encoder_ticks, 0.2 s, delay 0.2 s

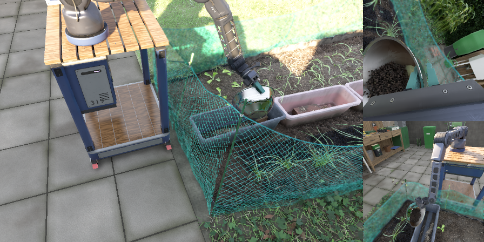R joints -74 84 8 74 61 -58 -93, 472 771 530, 82 39 -43, 53 -19 83, 18. Camera 1396 -17 1478, -65 22 -73, 31 95 1
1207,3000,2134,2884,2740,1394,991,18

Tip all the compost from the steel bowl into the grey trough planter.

1145,3027,2104,2845,2775,1301,900,0
